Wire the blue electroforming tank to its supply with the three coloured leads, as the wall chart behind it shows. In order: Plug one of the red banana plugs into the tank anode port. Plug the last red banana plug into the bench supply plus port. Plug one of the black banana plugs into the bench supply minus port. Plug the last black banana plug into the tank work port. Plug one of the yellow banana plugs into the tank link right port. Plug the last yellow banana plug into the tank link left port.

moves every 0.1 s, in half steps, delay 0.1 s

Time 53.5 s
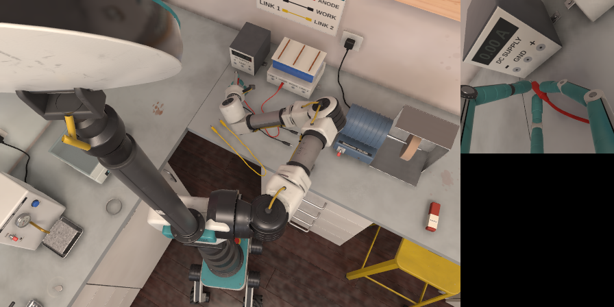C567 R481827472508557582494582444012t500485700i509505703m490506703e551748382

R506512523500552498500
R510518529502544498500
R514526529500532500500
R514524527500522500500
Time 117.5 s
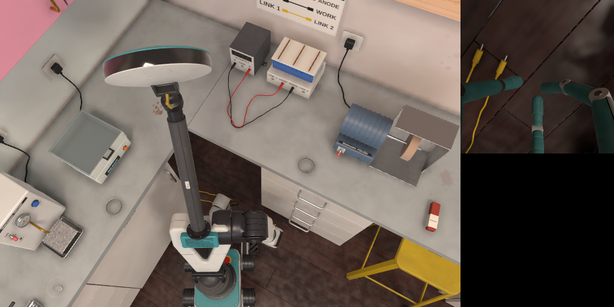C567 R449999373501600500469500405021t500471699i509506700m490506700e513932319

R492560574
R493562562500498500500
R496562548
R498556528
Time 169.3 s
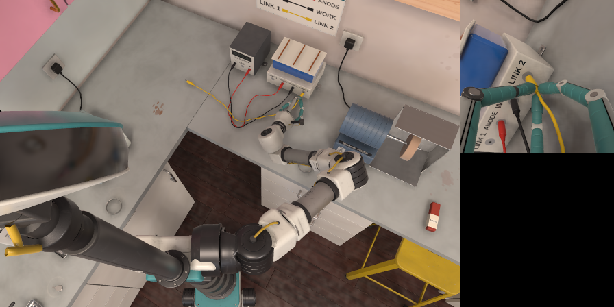C567 R546835448546538580481593468005t500491700i507504701m492504700e566757338

Rt500514495i483490492m515492493
Rt500519493i477487489m521488489
hold
R498496498
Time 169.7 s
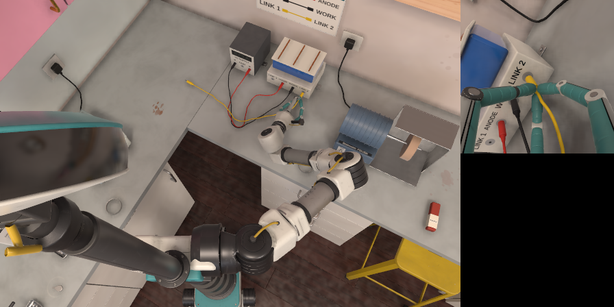C567 R546835449546537580481593468002t500492699i506503700m493504700e566757338

R500494498t500519492i475486487m523487488
R502492500t500517494i478487489m521488490
R504494504t500514495i481489491m517490492
R505494508
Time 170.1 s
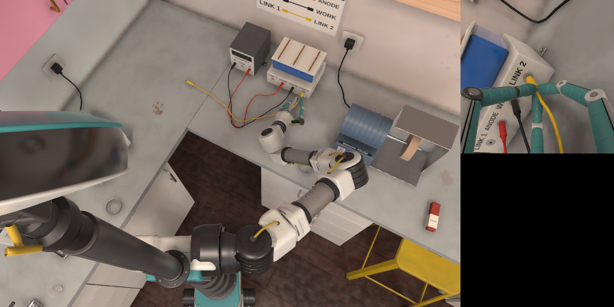C567 R546835449546538580481593468002t500492699i506504700m493504699e566757338

R507494511t500516494i479487489m520489490
R509494515t500517493i477486488m522487489
R513496515t500519493i474484487m525485488
R515496517
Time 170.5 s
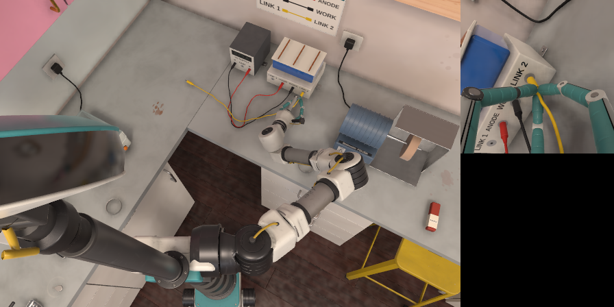C567 R546834449546538580481593467002t500494698i505505700m493505699e566757338

R516496519
Re495494508
hold
hold
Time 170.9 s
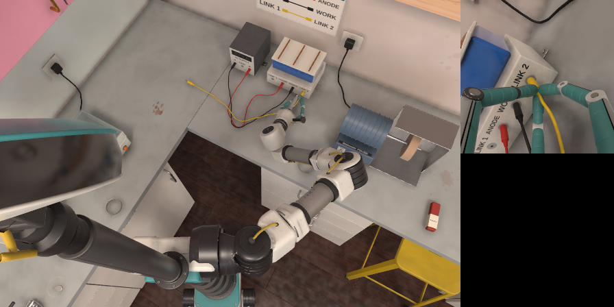C567 R547834450546538580481593467002t500494698i505505700m493505699e566757338

hold
R504496506
R498496500
R492496495
R491496491
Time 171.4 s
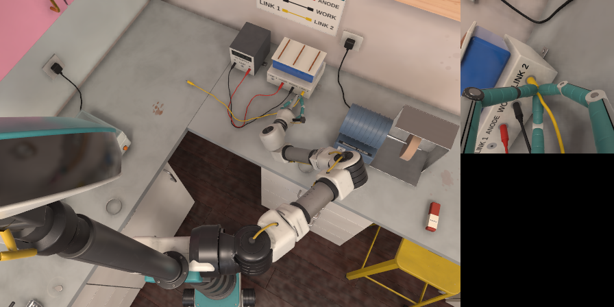C567 R547834450546538580481593467002t500494698i505505700m493505699e566756339

hold
hold
hold
Rt500516493i477486488m522487489
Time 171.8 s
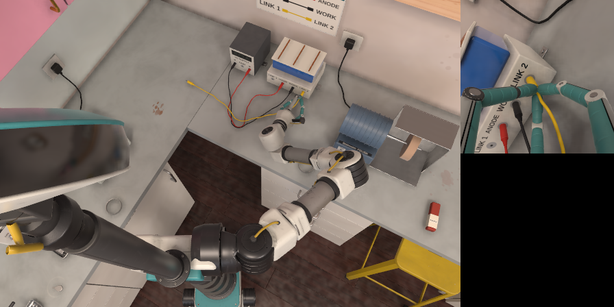C567 R547834450546538580481593468001t500493699i505504700m493504700e566756339

Rt500506497i489493494m511494494
Rt500495500i503501498m498501498
Rt500492501i508504500m494504500
Rt500492501i508505500m493505500
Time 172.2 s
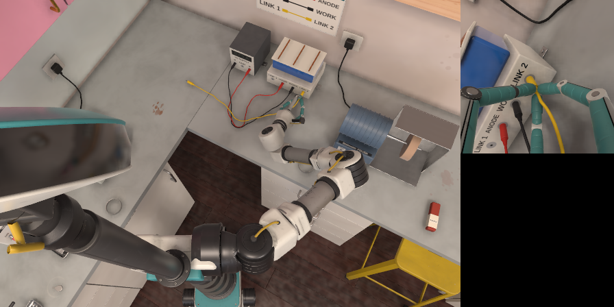C567 R547834450546538580481593467005t500490698i507504699m492504698e566756339

Rm495503501
Rt500499500i501501500
hold
R495484494498500500500t500501500m501499500
R491462489496500502500
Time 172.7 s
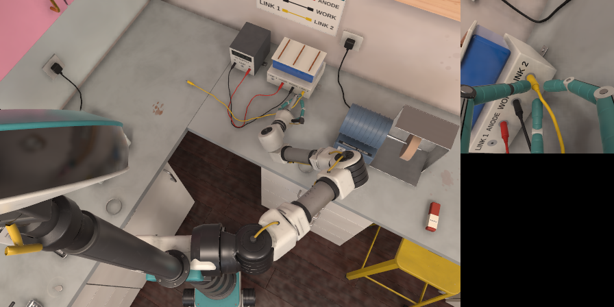C567 R546834449546538580481593467019t500484699i513508699m486508699e566756339

R480444476490492505500
R463440461485476507500
R437452465485462507500
R412472491490456505500
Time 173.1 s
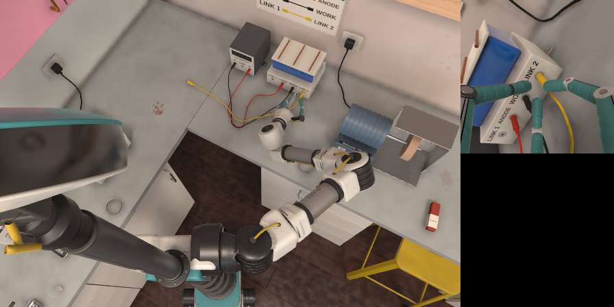C567 R543827446541543580481590461018t500485699i513508699m487507699e571751334

R394490520494454502500e497484508
R386498539496454502500
R386500541496454500500
R388498541496456502500
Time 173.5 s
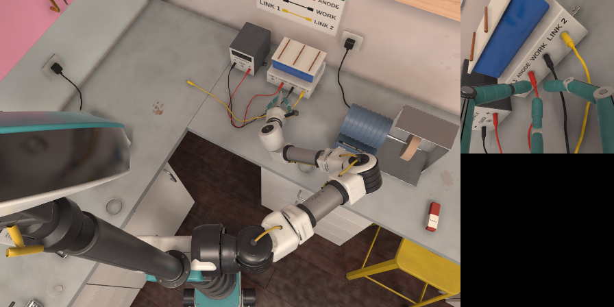C567 R524825448517548586491588452018t500485699i513508699m487507699e572747333

R388498541496456500500
R390500543498456500500
R388500543498456500500e467498539
R390500543496456500500
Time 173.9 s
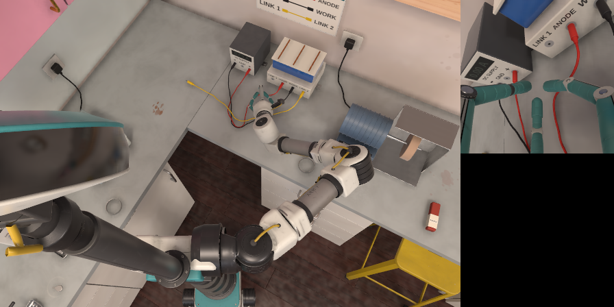C567 R502825456493550586505586450018t500485699i513508699m487507699e567747340

R388498545496456500500
R388498545496454500500
R388500545496454500500
R390500545496456500500
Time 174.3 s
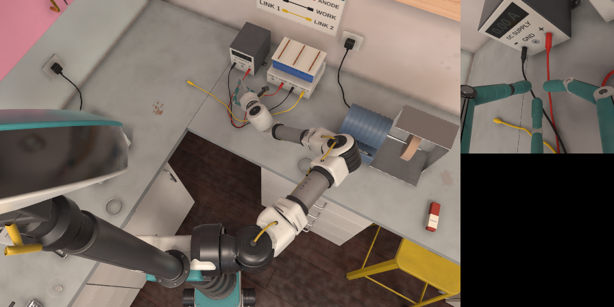C567 R481826464470552580519585451018t500485699i513508699m487507699e559747349

R388498545496456500500
R386498545498456498500
R386502545498456498500
R388510545498458498500
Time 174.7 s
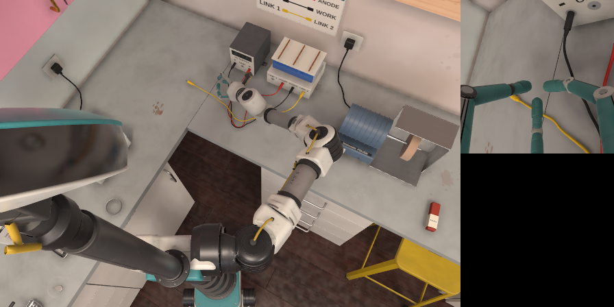C567 R459826472450554567533584457018t500485699i513508699m487507699e546750358

R394518544498464500500
R405530536498472500500
R422534528500480500500
R442530519500486500500
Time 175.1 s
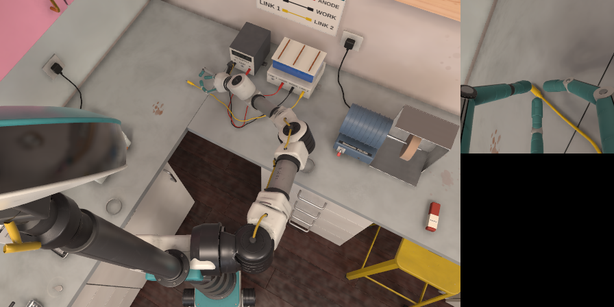C567 R439830479436556553543583464018t500485699i513508699m487507699e527758366

R463520511502492500500
R482510505
hold
hold
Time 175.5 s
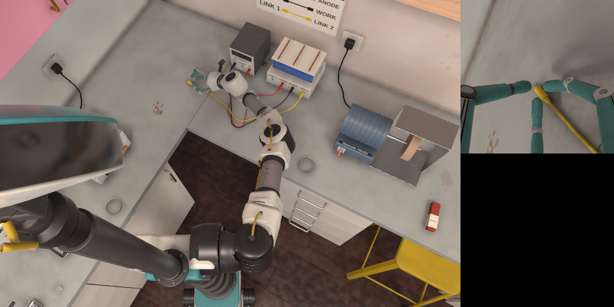C567 R431835482433556549545583468018t500485699i513508699m487507699e515765368

hold
hold
R488506497500498500500
R476518496498496500500
R472526496
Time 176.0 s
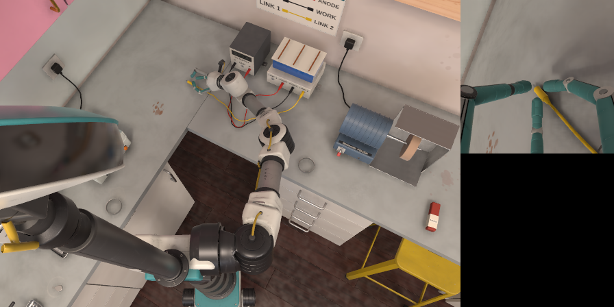C567 R431836482433556549545583468018t500485699i513508699m487507699e514766368

R474526496
R486522497
R490514497
R496506498
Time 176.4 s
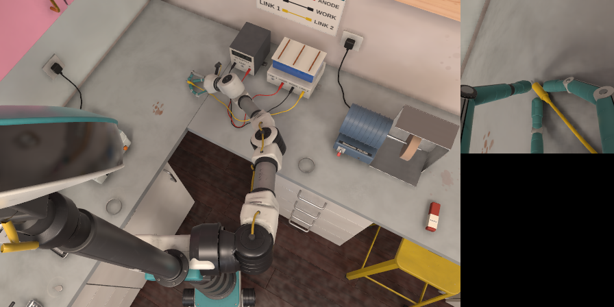C567 R426841482432556547546583468018t500485699i513508699m487507699e508770367

hold
Rm500501500
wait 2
R496500496500498500500i490496501m511495501
Ri490498502m509497502
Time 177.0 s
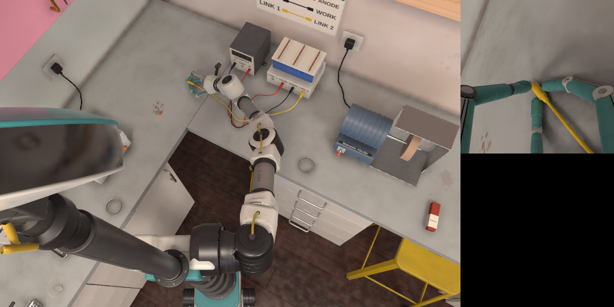C567 R426841482432556547546583468017t500485699i513506699m487507699e506771367

Ri489498502m510497502
Ri484499498m515497498
Ri480499494m519497494
Ri481501493m518500493
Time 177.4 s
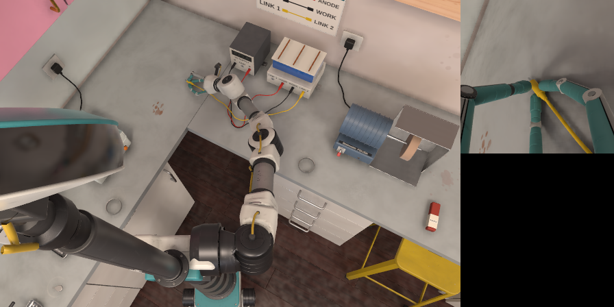C567 R426842482431556547546583468012t500485699i510503703m490503703e506771367

hold
hold
hold
R502476496500504498500
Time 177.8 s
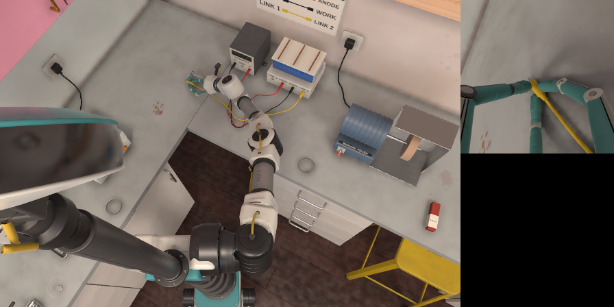C567 R426842482431556547546583468011t500485699i509503702m490503702e506771367

R506452495500510498500
R519436487500524498500
R532436478500538500500
R538440471500548500500
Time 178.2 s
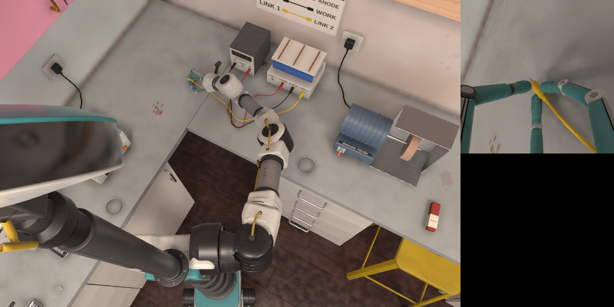C567 R429835481437557553544582464012t500485699i509506702m490505703e514764368

R543442469500554500500e550376508
R549448468500556500500e527382508
R561460469500558500500e520408502
R573474468500560498500e520448496
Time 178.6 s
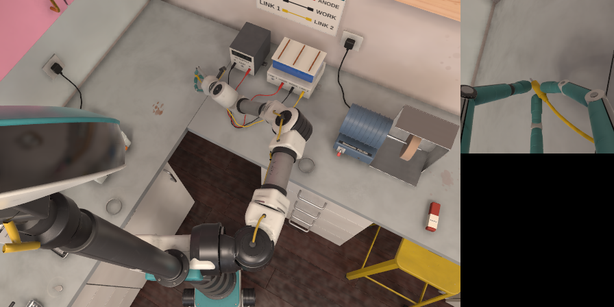C567 R437826478454556569531583453012t500485699i509506703m490505703e525744369

R579484468498560498500e523482492
R583490467498560498500e529516488
R583490469500558498500e523532490
R583492469500558498500e515530493
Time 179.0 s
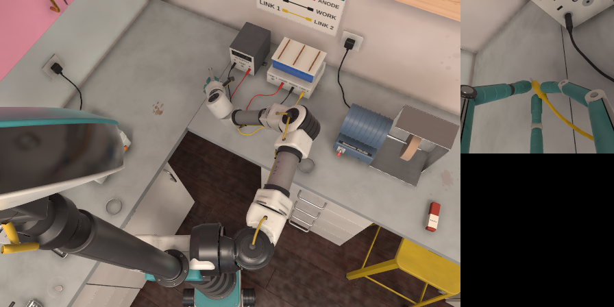C567 R455822473486556581509583445012t500485699i509506703m490505703e530737368

R585490471500558498500
R593498471500556498500
R602502474500550498500
R610510475500540498500
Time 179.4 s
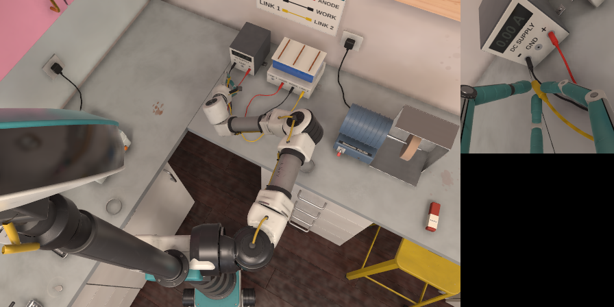C567 R473821468514556581490583445012t500485699i509506703m490505703e533741366

R614514477500532498500
R616518477500526498500e550508472
R614520481500524500500e546506474
R603526490500522500500e536518477
